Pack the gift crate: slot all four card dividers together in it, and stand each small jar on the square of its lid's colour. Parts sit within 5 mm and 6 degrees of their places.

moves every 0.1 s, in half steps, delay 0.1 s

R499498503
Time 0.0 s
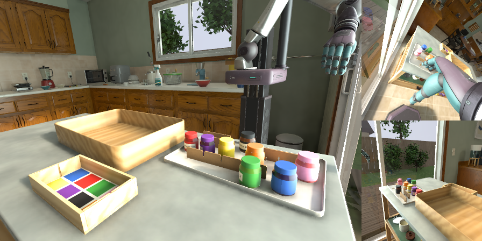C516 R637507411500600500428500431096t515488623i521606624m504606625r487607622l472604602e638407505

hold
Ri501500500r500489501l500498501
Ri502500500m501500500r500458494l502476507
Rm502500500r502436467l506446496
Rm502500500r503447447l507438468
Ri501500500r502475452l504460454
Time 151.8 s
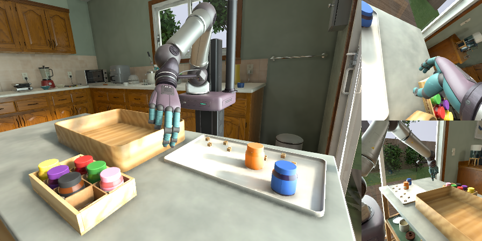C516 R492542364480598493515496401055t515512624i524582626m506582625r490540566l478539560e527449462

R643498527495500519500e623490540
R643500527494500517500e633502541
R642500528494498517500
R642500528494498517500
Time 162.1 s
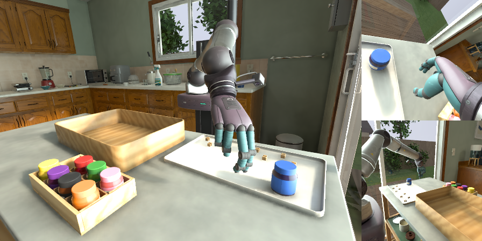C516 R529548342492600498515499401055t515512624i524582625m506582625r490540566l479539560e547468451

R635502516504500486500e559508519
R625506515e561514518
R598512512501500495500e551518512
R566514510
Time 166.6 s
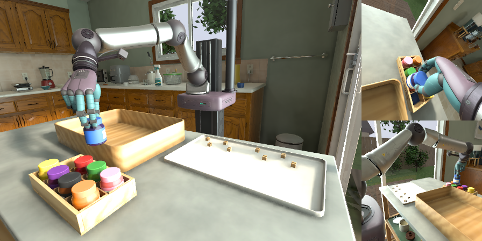C516 R435530370500600500515500401038t515522624i524574625m506575625r490543556l478542551e489468456

R401564525i499491498
R436566517i499490498
R465558511t502521494m500489497
R487536505t502522494i499489498
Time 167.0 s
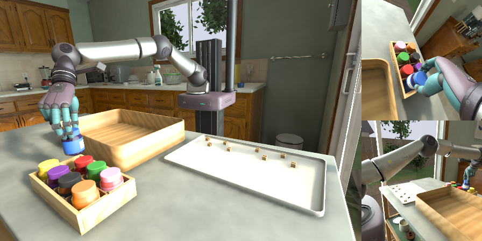C516 R420539374500600501515501401038t516522624i524574625m506575625r490543556l478542551e479478457

hold
Rt502523493m499488496
hold
hold
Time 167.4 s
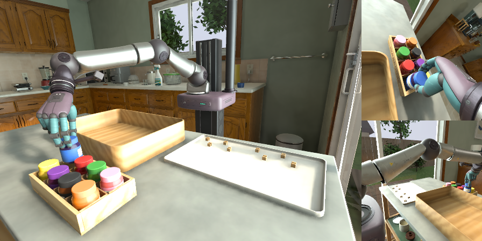C516 R418544374500600500515500401038t516522624i524574625m506575625r490543556l478542551e477481457

hold
Rt502524493i498488497
R503498501
Rm500487496
hold
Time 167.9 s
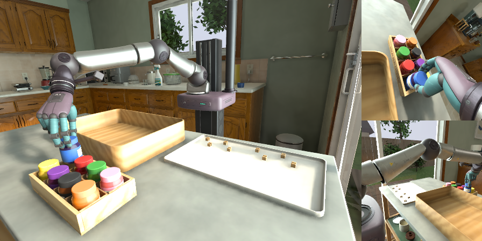C516 R418544374500600500515500401037t516522624i524574625m506575625r490543556l478542551e477481457

hold
hold
R502504503
R503512505t501525493
R503526505
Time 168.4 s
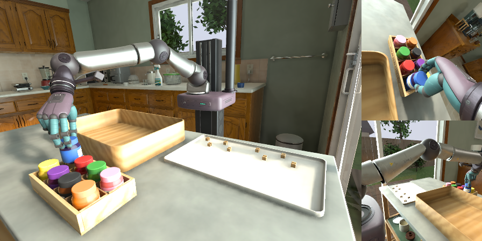C516 R419545374500600500515500401037t516522624i524574625m506575625r490543556l478542551e478481457

R503536505
R502544503498498501500
R502548503e499524491
R501542502
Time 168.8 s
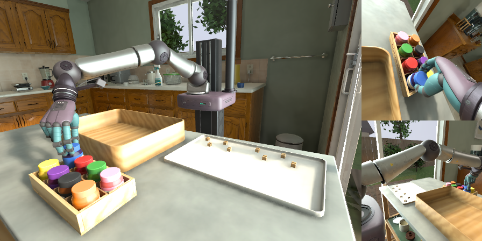C516 R419552374500600500515500401037t515522624i524574625m506575625r490543556l478542551e478483457

R501532502
R499518503
hold
R500500504t501524494
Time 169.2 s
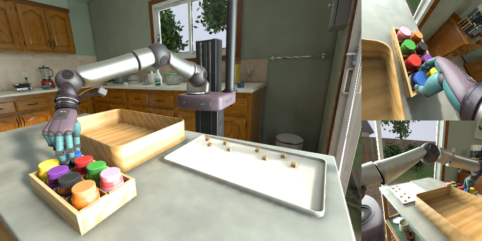C516 R419556374500600499516500401037t515522624i524574625m506575625r490543556l478542551e478485456

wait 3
Rt501512497i499494499m501494498
R499498503t500500499i500500501m500499500
Rt500498500i500502500m500502500
R499494503t500496500i500504500m499504500
R499484503t500491500i500508499m500508500r500499502l500499501
R501466502t500496500i500503500m500503500
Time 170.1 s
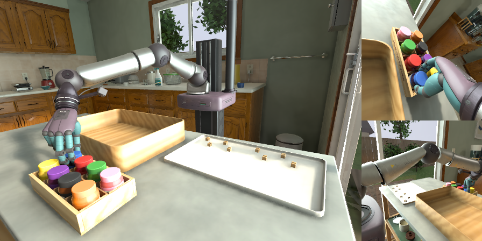C516 R419556374500600500516500401044t515519624i524577625m505578625r490543556l478542551e478485456

R502440503t500487500i500512500m501512500r500498506l501498505
R507418508t500485500i500513500m501513500r500499504l501499503
R515402521l501498504
R526396536i500506500r500500502l500499504
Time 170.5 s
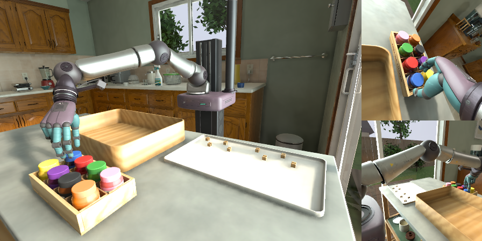C516 R419547374500600499516499401072t515504624i524591625m506591625r490541561l479540555e479479457

R535406552r500500502l500499504e552404521
R543422558r500500502l500500503
R539444556r500500502
R531460545r500500502
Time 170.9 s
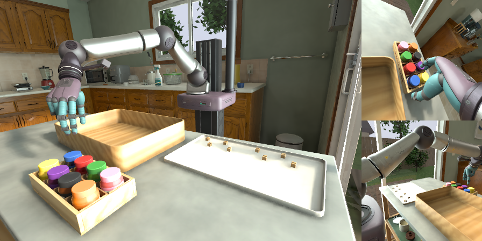C516 R425532382499600499516499401080t515499624i524594625m506594625r490541563l478539559e488463461

R517478529r500500502
Rr500500502
hold
hold
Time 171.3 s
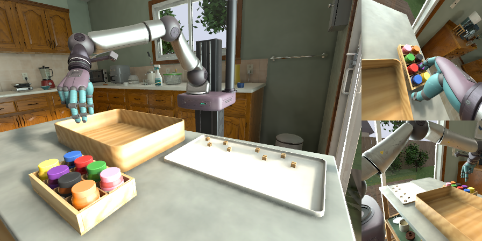C516 R427529386499600499516499401081t515499624i524594626m506594625r490541566l478539559e490458463

hold
hold
hold
hold
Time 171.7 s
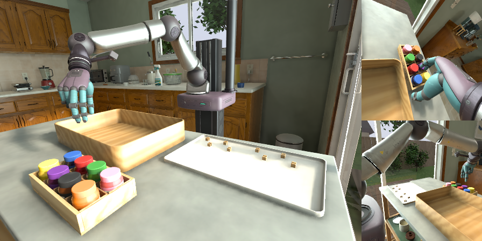C516 R427529386500600500516500401081t515499624i524594626m506594625r490541566l478539559e490458463

hold
R501498502
hold
hold
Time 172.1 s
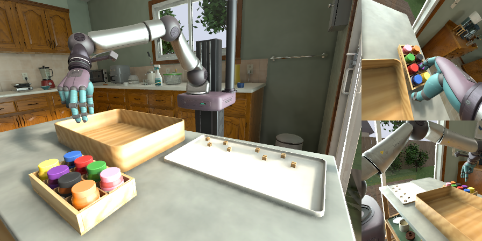C516 R427529386500600500516500401081t515499624i524594626m506594625r490541566l478539559e490458463

done
